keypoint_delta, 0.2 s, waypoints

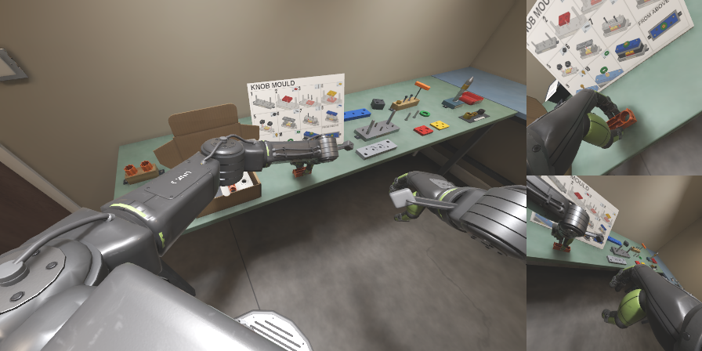R 308 380 250, 5 98 18, 27 -18 95, 44, tips 15 17 125, 24 76 126, 7 76 126, -10 41 66, -22 39 59. L 153 561 531, -1 100 1, 32 1 -95, 20, tips 15 -31 124, 23 -65 125, 6 -66 125, -10 -40 58, -21 -40 52. Base. Head 24 48. Camera 1421, 0 75 67, 100 0 0

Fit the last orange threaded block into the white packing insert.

R501500500499500500499500500t500500500i500500500r500500500l500500500 L462439487494500515512500490t502481493i499511497m499509496r500499499l500500500 B500500500 E500500
